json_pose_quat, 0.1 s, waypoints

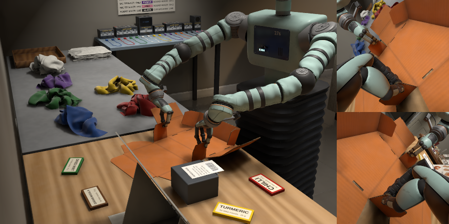R 581 -125 63, 5 0 -100, -1 100 0, 0, tips 13 24 104, 17 33 102, 4 34 103. L 581 96 63, 6 0 -100, 1 100 0, 0, tips 13 -24 104, 17 -33 102, 4 -34 103. Base. Camera 1447 1009 686, -57 -74 -37, -79 62 -2
{"right": {"position": [0.581, -0.125, 0.063], "rotation": [0.026, -0.003, 1.000, 0.001], "gripper": 0.000, "thumb": [0.013, 0.024, 0.104], "index": [0.017, 0.033, 0.102], "middle": [0.004, 0.034, 0.103]}, "left": {"position": [0.581, 0.096, 0.063], "rotation": [0.028, 0.004, 1.000, 0.000], "gripper": 0.000, "thumb": [0.013, -0.024, 0.104], "index": [0.017, -0.033, 0.102], "middle": [0.004, -0.034, 0.103]}, "base": [0.000, 0.000, 0.000]}

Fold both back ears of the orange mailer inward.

{"right": {"position": [0.581, -0.125, 0.059], "rotation": [0.051, -0.008, 0.999, -0.001], "thumb": [0.016, 0.051, 0.093], "index": [0.014, 0.019, 0.093], "middle": [0.004, 0.029, 0.100]}, "left": {"position": [0.579, 0.097, 0.059], "rotation": [0.054, 0.008, 0.999, -0.002], "thumb": [0.016, -0.050, 0.093], "index": [0.015, -0.020, 0.093], "middle": [0.005, -0.029, 0.100]}}
